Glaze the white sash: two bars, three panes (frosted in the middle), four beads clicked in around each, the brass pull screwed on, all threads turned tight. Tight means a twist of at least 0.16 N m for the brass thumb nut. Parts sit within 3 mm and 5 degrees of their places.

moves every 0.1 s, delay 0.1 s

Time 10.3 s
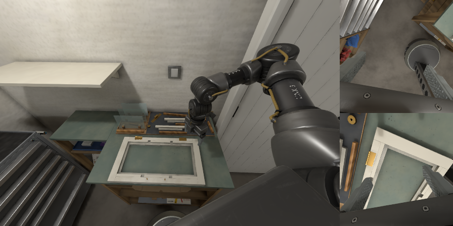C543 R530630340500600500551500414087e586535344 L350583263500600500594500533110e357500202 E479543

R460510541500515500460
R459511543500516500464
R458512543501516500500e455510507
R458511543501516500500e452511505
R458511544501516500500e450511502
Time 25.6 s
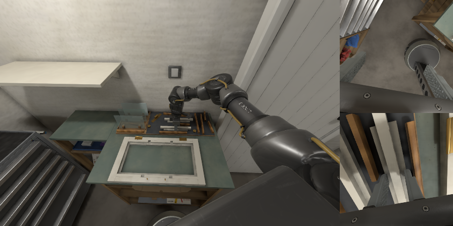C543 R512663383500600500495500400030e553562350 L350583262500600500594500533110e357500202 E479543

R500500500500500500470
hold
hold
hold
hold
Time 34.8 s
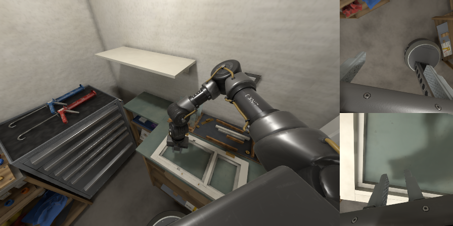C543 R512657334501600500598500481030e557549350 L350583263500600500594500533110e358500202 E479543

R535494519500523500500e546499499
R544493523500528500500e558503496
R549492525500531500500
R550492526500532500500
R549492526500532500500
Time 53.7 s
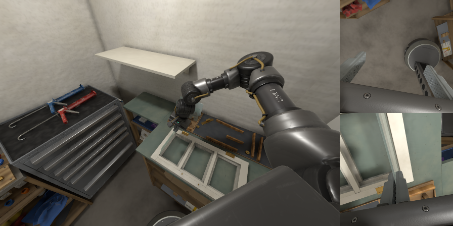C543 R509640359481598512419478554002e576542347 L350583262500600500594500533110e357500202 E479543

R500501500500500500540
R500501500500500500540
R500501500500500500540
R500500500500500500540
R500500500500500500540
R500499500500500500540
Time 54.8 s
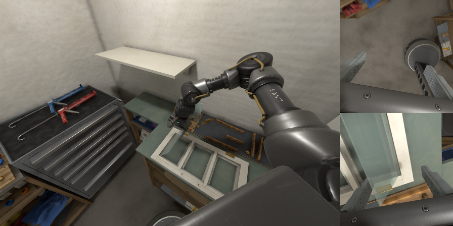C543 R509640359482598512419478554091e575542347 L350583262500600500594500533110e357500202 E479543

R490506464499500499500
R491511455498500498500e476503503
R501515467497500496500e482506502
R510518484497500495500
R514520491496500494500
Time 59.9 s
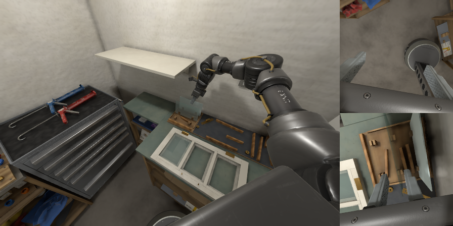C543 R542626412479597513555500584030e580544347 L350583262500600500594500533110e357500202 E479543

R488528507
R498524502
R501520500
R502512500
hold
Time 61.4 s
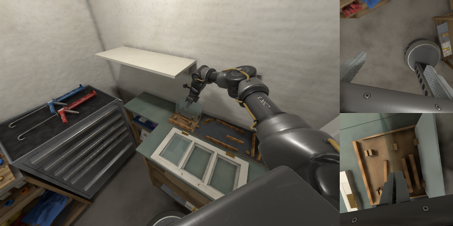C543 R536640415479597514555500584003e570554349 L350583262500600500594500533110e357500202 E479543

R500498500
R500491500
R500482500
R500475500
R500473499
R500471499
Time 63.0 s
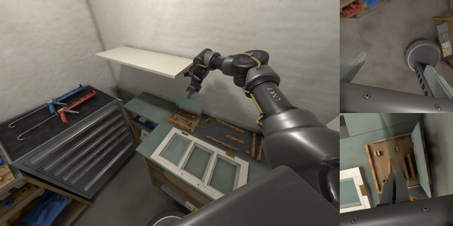C543 R535620415479597513554500584002e571541348 L350583262500600500594500533110e357500202 E479543

R503500500 L502499502 B500500455
B500500460
B500500476
L499500498 B495500494
R495497498 B484500507
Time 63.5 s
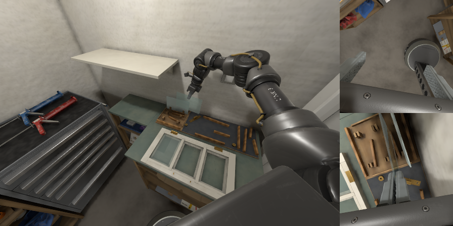C543 R536620415479597513555500584002e571541347 L350582263500600500594500533110e356500201 E479543

L496502494 B469500512
B455499516
B445499518
B439499520
B437499519
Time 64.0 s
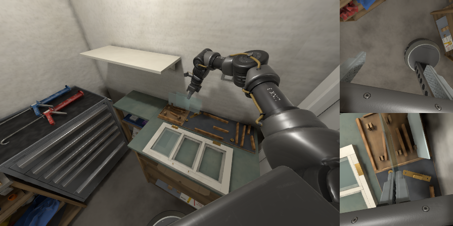C543 R536619415479597513554500584002e572541345 L350583262500600500594500533110e359500198 E479543

B440499520
B447499517
B457499514
B470500510
B484500505
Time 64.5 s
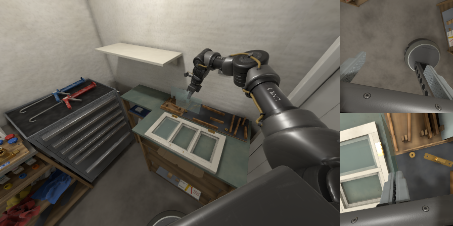C543 R536619416479597514555500584002e571541349 L350583263500600500594500533110e357500203 E479543

hold
hold
hold
hold
hold
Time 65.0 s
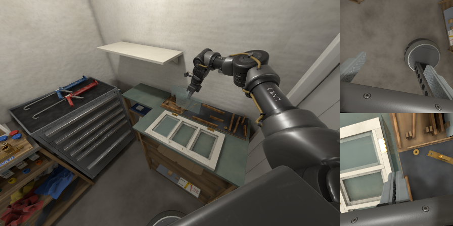C543 R536620415479597513554500584002e571541347 L350583262500600500594500533110e357500201 E479543

hold
hold
hold
hold
hold
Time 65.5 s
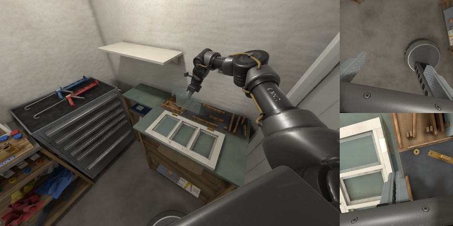C543 R536619415479597514555500584002e571541348 L350583262500600500594500533110e357500202 E479543

R502500490501494500500
R506502480502486499500
R509505470503477499500
R511508463503471499500
R512510458504468499500
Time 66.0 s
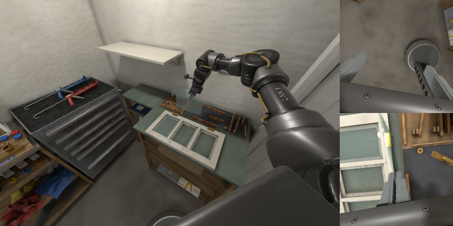C543 R537621409478597512539497592002e580540346 L350583262500600500594500533110e357500202 E479543

R513509457504468499500
R512508456504467500500e538498485
R512508456504467501500e533497485
R512509456504467501500
R512510456504467502500
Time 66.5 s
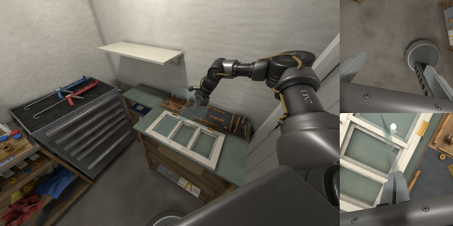C543 R543626386474596506479488597002e602539337 L350583262500600500594500533110e357500202 E479543

R512509456504467502500
R512509456503467503500
R512508457503467503500
R511508459503469503500e522510486
R509506467502475502500
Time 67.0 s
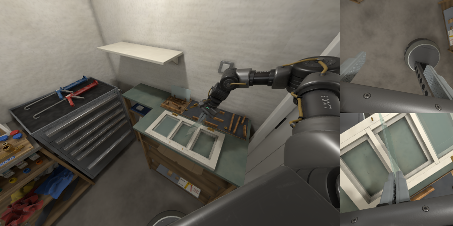C543 R548630366469595497435482574002e613541331 L350582262500600500594500533110e357500202 E479543

R507505476501482502500
R504503487500490501500
hold
hold
hold
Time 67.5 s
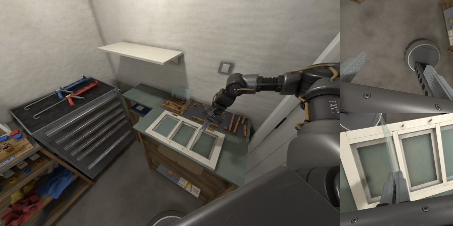C543 R551632355469595490418478553002e618544327 L350583262500600500594500533110e357500202 E479543

R499504500502501499500
R498509500503501499500
R498510500503501499500
R498508500
R498505499
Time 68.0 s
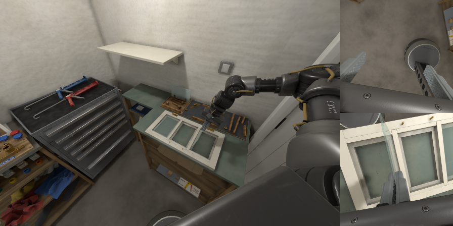C543 R550635356470595493418478553002e618545328 L350583262500600500594500533110e357500202 E479543

R497503498
R498503499499500501500
R500504501498500501500
R501507502497499502500
R500509503
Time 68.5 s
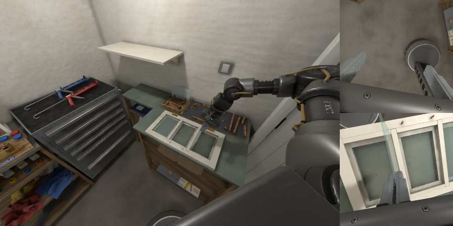C543 R549637356470595493418478553002e617546328 L350583262500600500594500533110e357500202 E479543

hold
hold
hold
hold
hold
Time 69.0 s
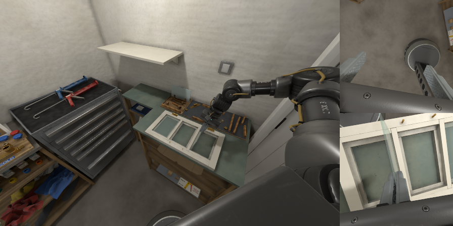C543 R549640356469595491418478553002e616547329 L350583262500600500594500533110e357500202 E479543

R500500500500500500540
R500500500500500500540
R500500500500500500540
R500500500500500500540
R500500500500500500540
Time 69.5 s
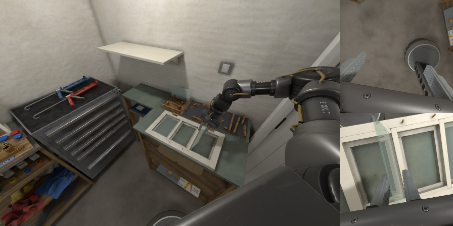C543 R549640356469595491418478553031e616547329 L350583262500600500594500533110e357500202 E479543

R500500500500500500540
R500500500500500500540
R500500499500500500528
hold
hold
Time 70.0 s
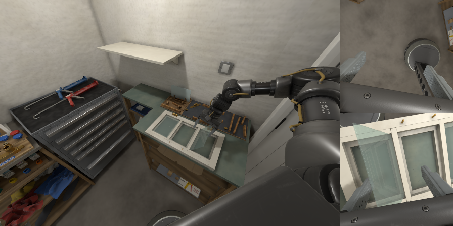C543 R549640356469595491418478553090e616547329 L350583262500600500594500533110e357500202 E479543

R504501498499500500500
R510505495499500499500
R515510492498500497500
R516515491498500496500
R515518491497500495500
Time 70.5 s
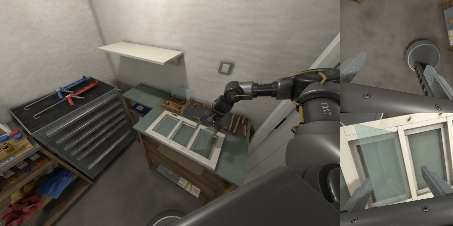C543 R553642354471595489418481554090e618548328 L350583262500600500594500533110e357500202 E479543

R514520492497500494500e499513502
R512520493496500494500e496511505
R511521494496500494500
R509520495496500494500
R507521495497500494500
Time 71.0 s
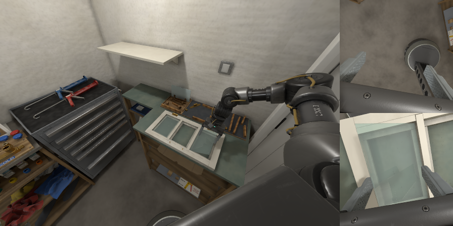C543 R559652350480596483416492554090e616552330 L350583262500600500594500533110e357500202 E479543

R504518497497500495500
R503515498498500496500
R503513498
R502510499
R502506499
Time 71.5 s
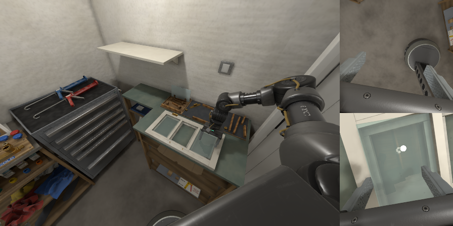C543 R562661349486597479416500554090e611556333 L350583262500600500594500533110e357500202 E479543

hold
R501501499
R501500499
R502500499
R502499499
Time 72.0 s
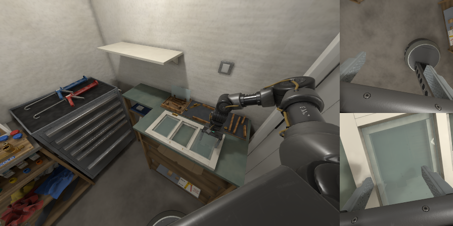C543 R562662348486597480416499554090e611557333 L350583262500600500594500533110e357500202 E479543

R502500498
hold
hold
hold
R501495501503500498500
R501490502507500496500
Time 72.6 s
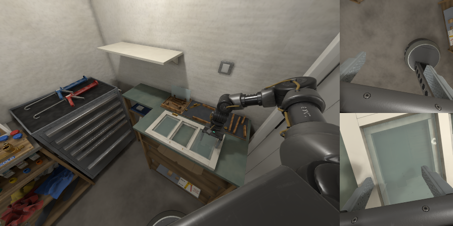C543 R563662348486597480416499554090e612557332 L350583262500600500594500533110e357500202 E479543

R502484504511500493500
R502481504513500492500e503493497
R502482504512500492500e502495499
R501487503509500494500
hold
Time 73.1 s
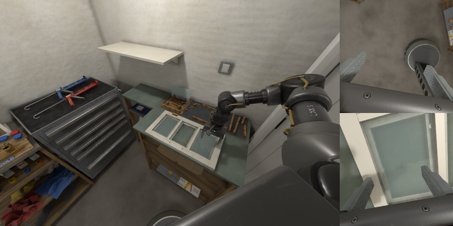C543 R564655349497600496416500554090e614554331 L350583262500600500594500533110e357500202 E479543

R501498501
hold
hold
hold
B503500499
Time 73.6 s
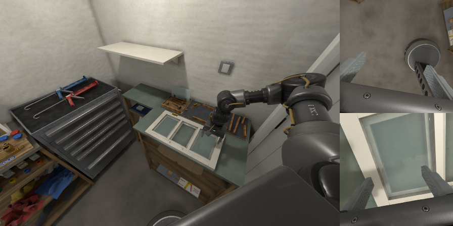C543 R564653350500600500416500554090e613553331 L350583262500600500594500533110e357500202 E479543

B513500495
B528500490
B542499484
B553499480
B560499479
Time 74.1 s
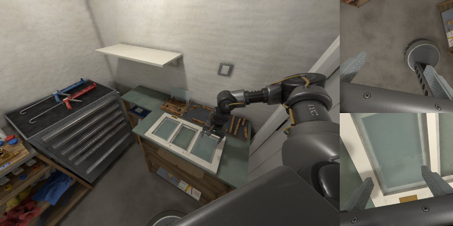C543 R564652351500600500416499554090e613554334 L350583263500600501594500533110e357501204 E479543

R500501501 L500500503 B563499479
B560499478
B554499480
L501499497 B543499485
B531499489
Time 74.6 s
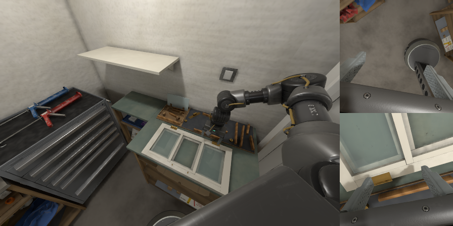C543 R564653349500600499416500554090e614553332 L350583262500600500594500533110e357500204 E479543

R501498497501500500500 B516500495
R501498497 B504500507
B499500524
R499498497 B499500540
L498501498 B500500546
